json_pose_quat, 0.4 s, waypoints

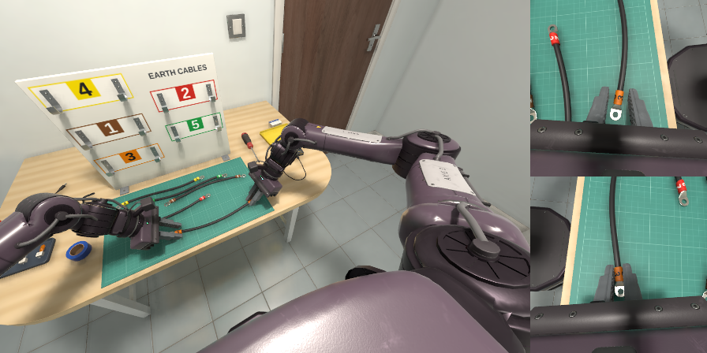R 489 -174 17, 2 57 -82, 99 13 11, 11. L 490 78 17, 0 -58 -82, -98 15 -11, 26. Base. Camera 123 -37 566, 60 -31 -74, -46 -89 0
{"right": {"position": [0.489, -0.174, 0.017], "rotation": [0.186, -0.619, -0.727, -0.231], "gripper": 0.011}, "left": {"position": [0.490, 0.078, 0.017], "rotation": [0.194, 0.608, -0.734, 0.233], "gripper": 0.026}, "base": [0.000, 0.000, 0.000]}

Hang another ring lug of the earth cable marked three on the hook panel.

{"right": {"position": [0.490, -0.174, 0.015], "rotation": [0.184, -0.619, -0.728, -0.231], "gripper": 0.000}, "left": {"position": [0.490, 0.078, 0.015], "rotation": [0.192, 0.608, -0.734, 0.231], "gripper": 0.000}}
